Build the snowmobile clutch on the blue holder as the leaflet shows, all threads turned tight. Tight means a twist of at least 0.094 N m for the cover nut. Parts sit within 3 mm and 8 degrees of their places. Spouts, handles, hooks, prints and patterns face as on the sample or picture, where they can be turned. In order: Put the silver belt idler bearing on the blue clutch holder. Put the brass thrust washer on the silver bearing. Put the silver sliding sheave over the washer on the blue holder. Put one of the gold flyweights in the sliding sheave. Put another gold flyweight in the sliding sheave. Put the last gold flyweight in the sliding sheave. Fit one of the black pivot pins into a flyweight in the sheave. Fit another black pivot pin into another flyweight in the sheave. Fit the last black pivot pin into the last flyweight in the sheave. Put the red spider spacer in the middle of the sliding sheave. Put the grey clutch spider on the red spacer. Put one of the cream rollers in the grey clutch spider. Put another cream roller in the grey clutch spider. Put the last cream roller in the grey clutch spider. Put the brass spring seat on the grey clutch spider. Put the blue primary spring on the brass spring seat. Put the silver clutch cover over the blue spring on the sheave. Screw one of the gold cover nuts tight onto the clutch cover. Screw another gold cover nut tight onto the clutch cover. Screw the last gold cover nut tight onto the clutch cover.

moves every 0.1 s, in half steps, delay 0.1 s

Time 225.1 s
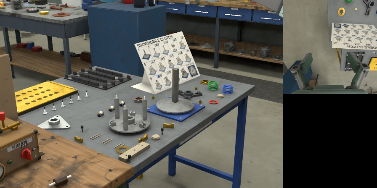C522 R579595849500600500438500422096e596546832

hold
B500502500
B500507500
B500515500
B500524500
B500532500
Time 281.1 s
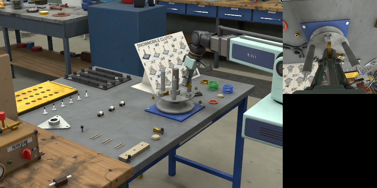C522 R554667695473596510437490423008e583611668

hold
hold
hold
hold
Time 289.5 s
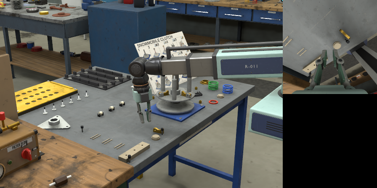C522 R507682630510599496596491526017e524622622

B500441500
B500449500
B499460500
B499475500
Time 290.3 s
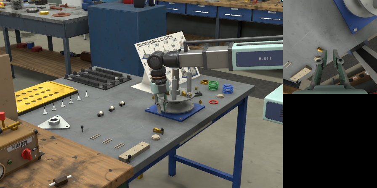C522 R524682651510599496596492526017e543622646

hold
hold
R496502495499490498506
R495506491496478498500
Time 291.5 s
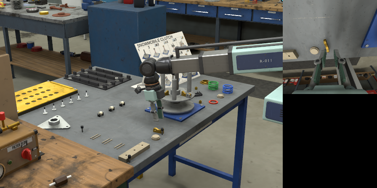C522 R519687643517598492559497581023e534627641

R493508488493474501500
hold
hold
hold
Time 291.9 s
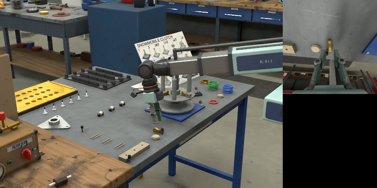C522 R518689641518598491546500589023e532629640

hold
R503518500
R504536499500498500500
R506552498
R504556499
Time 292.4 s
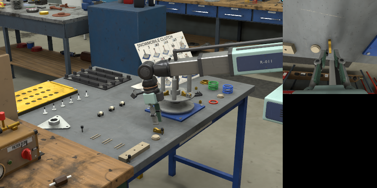C522 R519691640518598491546500589023e532631640

R503548500
R503538500
R500522500
hold
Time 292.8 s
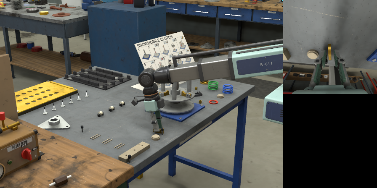C522 R519699640518598491545500589023e532638640

hold
R500502500
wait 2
R500500500500500500477
hold
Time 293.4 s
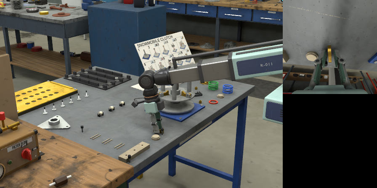C522 R519700640518598491545500589023e533639640

hold
hold
hold
hold
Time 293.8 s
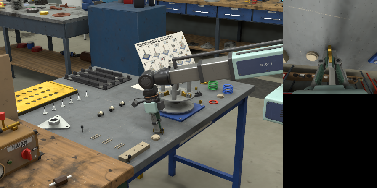C522 R519700640518598491545500589008e532639640

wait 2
R492498503
R486498508
R482498509
R483502508
hold
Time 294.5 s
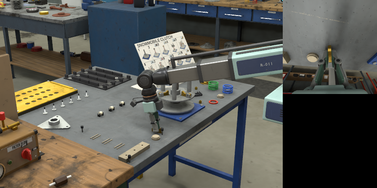C522 R517700641518598491545500589008e531639640

R494502502
hold
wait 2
R500500500500500500515
hold
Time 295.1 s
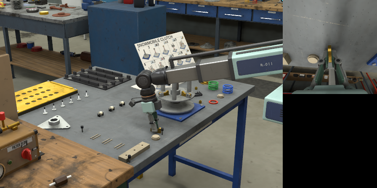C522 R516700642518598491545500589008e529639641

hold
hold
hold
hold
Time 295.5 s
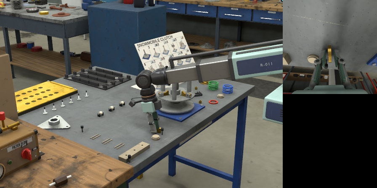C522 R516700642518598491545500589023e529639641

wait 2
R504500499
R509500495
R515500493
R517500492
R515500493
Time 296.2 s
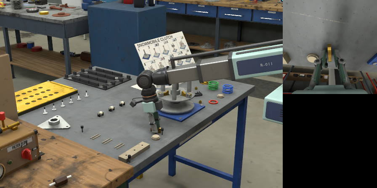C522 R518700641518598491545500589023e531639640

hold
R505500496
hold
hold
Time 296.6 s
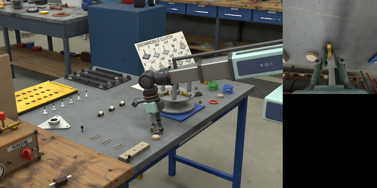C522 R519700640518598491545500589023e532639640

hold
hold
hold
R500500500500500500477
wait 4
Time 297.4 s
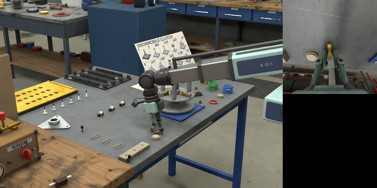C522 R519700640518598491545500589010e533639639

hold
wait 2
R500480500
R500456500
R500424500
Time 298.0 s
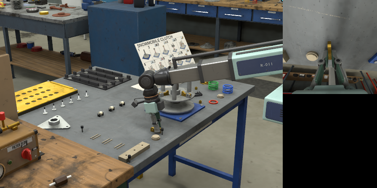C522 R519700640518598491545500589008e532639640

R501398502
R501380502
R501372504499502498500
R503378513499506498500
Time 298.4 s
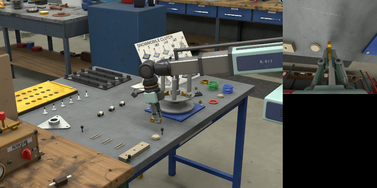C522 R519686640518598491545500589008e533627639

R505388526500512500500
R511392550498522501500
R515390572500532503500
R519386594497542502500
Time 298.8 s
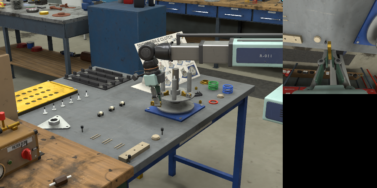C522 R520668644517598490549500587008e534611643

R526386612497550502500
R532400630495558504500
R537418643495564504500
R546448654494570505500
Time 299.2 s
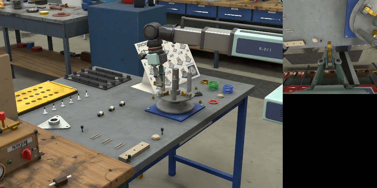C522 R523650660512598484569503572008e539596659

R552472659494572505500
R562486662494574505500
R568492660494574505500
R568494650494570505500
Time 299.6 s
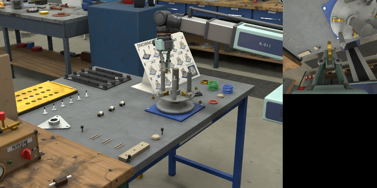C522 R531643684502597477591507541008e550591683

R564498635495564504500
R554506610494554502500
R546522589496544501500
R531560567496534501500
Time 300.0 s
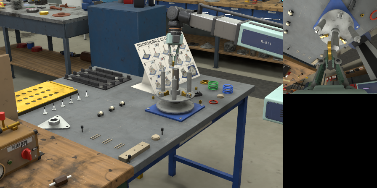C522 R541643706491596475599510505008e564591703

R522598548496526501500
R512626531497520500500
R506632521497514500500
R503612510499510498500
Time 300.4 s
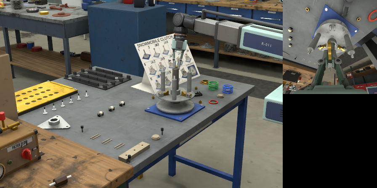C522 R545655715487596474599511488008e570602711

R501584504
R498550501
R500526500
hold
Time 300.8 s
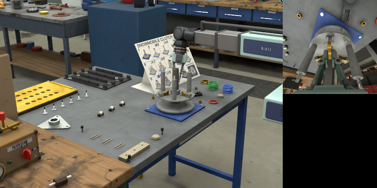C522 R545670716486596474598510484008e570615713

R500502500
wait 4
R499500498
hold
hold
R499504498
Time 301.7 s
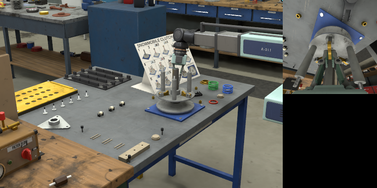C522 R545672716486596474598510484008e570616713

R499506498
R499510498
R500508500
R502508499
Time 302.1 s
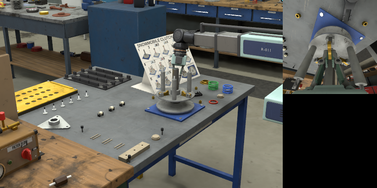C522 R545673716486596474598510484008e570616712

R504504499
R506502498
R506502498
R503506500499500496500
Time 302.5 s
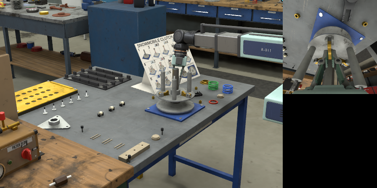C522 R546673716486596474598510484008e570617712

R500508500498500491500
R498514501497500487500
R496518501498498484500
R496520501497498487500
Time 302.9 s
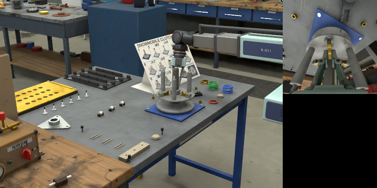C522 R546675716490596473599505484008e569618713

R497518502
R498514504498500494500
R499508506500500497500
R499504506
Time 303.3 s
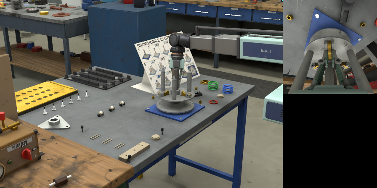C522 R545678716496596472599500485008e565620714

R500502503503500500500
R500504500507500499500
R500506500510500500500
R499506498512500499500
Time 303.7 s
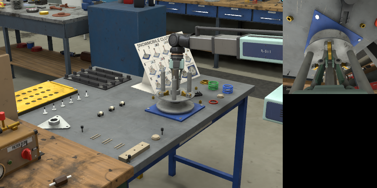C522 R545678717496597474599500485008e564621714

R499506498509500498500
hold
R499502498
hold
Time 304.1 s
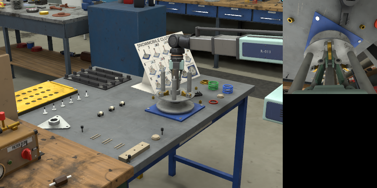C522 R545679716497598479599500485008e564621711

hold
R500500500500500500510
R500500500500500500509
hold
hold
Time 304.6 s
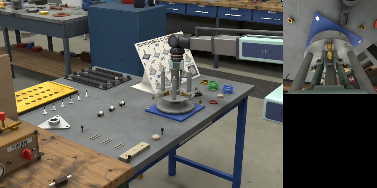C522 R545679716497598479599500485017e564621711

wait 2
R500490500
R501472502
R501440504
R502406509
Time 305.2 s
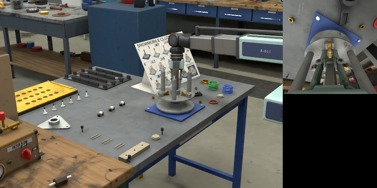C522 R545677716497598479599500485017e564620711

R497382510501498502500
R492370506502496503500
R479384496505494506500
R465410481509490511500
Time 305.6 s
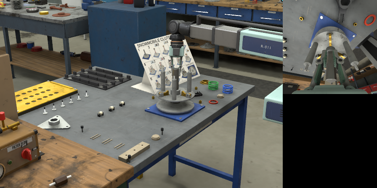C522 R545659718496598480599501486017e564606711

R445442464513484517500
R421464447520478525500
R399482432526472533500
R378496417533466540500
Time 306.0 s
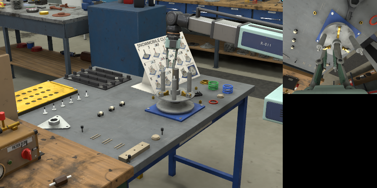C522 R536649712488598486599511495017e561596705

R365512407537462542500
R360524404543462543500
R358532402545462541500
R360538401548464539500
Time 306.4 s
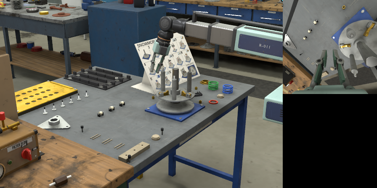C522 R515651698469595502593531518017e555598686

R361544402549464538500
R361548402551466536500
R363552404551466534500
R364556403554468531500
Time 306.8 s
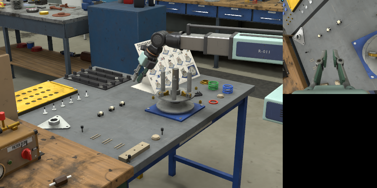C522 R494658683449584518581539544017e546608665

R364558403556470530500
R364560403558472529500
R367562406556474527500
R369562406557478524500
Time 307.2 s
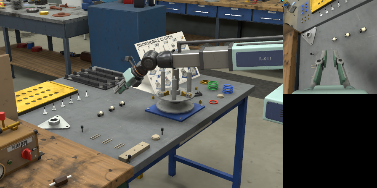C522 R473666669433568532566534567017e536623646

R375562410556480523500
R381560412554482521500
R390556416550484519500
R398552424548486516500
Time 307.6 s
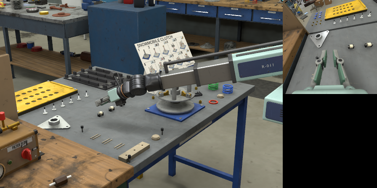C522 R453676655423548542555518581017e523641630

R409546431542490515500
R426536446535492513500
R447526460526494510500
R469514476
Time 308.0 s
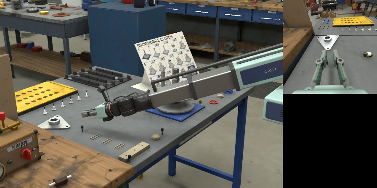C522 R439683645417532546550504587017e511656618

R486506488
R495502496503500500500
hold
hold
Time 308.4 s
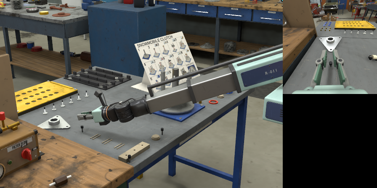C522 R437684643416528547549500587017e508661615

hold
R500518500500500500509
R500536500
R500552500
R500556500
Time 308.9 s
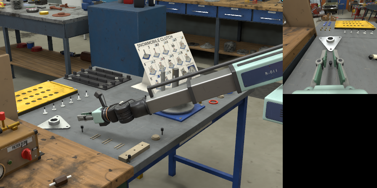C522 R437686643416528547549500587018e508662615

R501550502
R501540502
hold
R500512500
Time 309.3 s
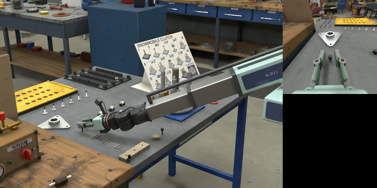C522 R437694643416528547549500587026e508669615

hold
hold
hold
hold
R500500500500500500474
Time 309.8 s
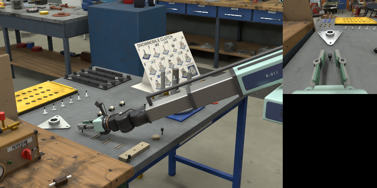C522 R437696643416528547549500587026e508671615

hold
hold
hold
hold
hold
